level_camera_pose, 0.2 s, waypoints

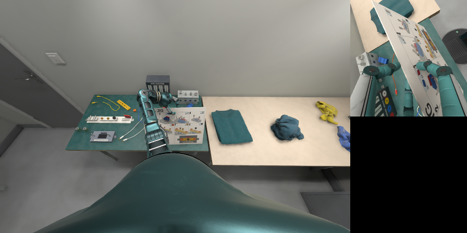R -8 644 487, 50 86 1, -73 43 -52, 41, tips 0 -29 152, 25 14 152, -25 14 152. Base. Camera 1717, 0 83 55, 100 0 0
R498661372550586501427543448041t500500500i500500500m500500500 B500500500

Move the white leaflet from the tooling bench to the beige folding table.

R498663371550587501426543448041t500501500
